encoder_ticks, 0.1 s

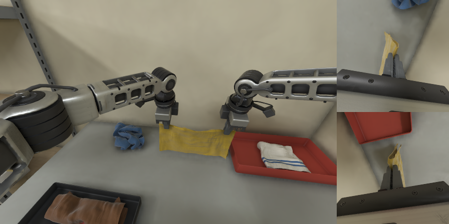R joints 112 48 -120 94 -87 66 148, 526 -269 172, 24 -3 -97, -94 24 -24, 2. L joints 91 -3 -92 51 82 -78 -49, 583 -48 172, 25 -7 -97, 94 -24 26, 2. Torso joints 417. Base. Head -6 32. Camera 129 -9 513, 85 -9 -52, -10 -100 0
3321,2592,679,3120,1054,2804,3735,2,3086,2015,1004,2631,2986,1162,1487,2,417,0,0,2048,1983,2408

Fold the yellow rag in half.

3300,2581,688,3071,1039,2771,3706,3,3077,1979,1007,2545,2963,1203,1443,3,417,0,0,2048,1983,2408
